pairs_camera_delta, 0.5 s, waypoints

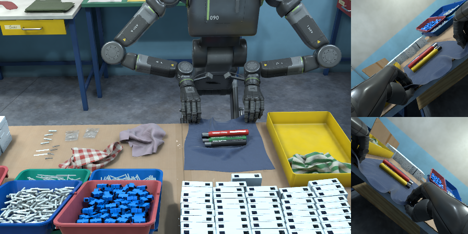R 82 12 1475, 8 99 9, 13 8 -99, 0, tips 16 45 121, 21 57 125, 4 56 124, -12 54 122, -27 56 110. L 286 7 1471, -5 100 7, 10 -6 99, 0, tips 16 -44 122, 21 -57 126, 4 -54 123, -12 -52 122, -28 -53 109. Base. Camera 808, -1 -85 -53

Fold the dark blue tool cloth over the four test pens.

R: position x=+0 y=-6 z=-8 rotation rx=+2.0 ry=-0.3 rz=+0.4 thumb thumb_x=+1 thumb_y=+10 thumb_z=-4 index index_x=-1 index_y=-9 index_z=-3 middle middle_x=+0 middle_y=-4 middle_z=-1 ring ring_x=+0 ring_y=-2 ring_z=+0 little little_x=+0 little_y=-3 little_z=+0 | L: position x=+1 y=-6 z=-6 rotation rx=+2.5 ry=+0.7 rz=-0.2 thumb thumb_x=+1 thumb_y=-10 thumb_z=-4 index index_x=-1 index_y=+11 index_z=-4 middle middle_x=+0 middle_y=+2 middle_z=+0 ring ring_x=+0 ring_y=+1 ring_z=+0 little little_x=+0 little_y=+1 little_z=+0 | base forward=+0 left=+0 turn_left=+0.0
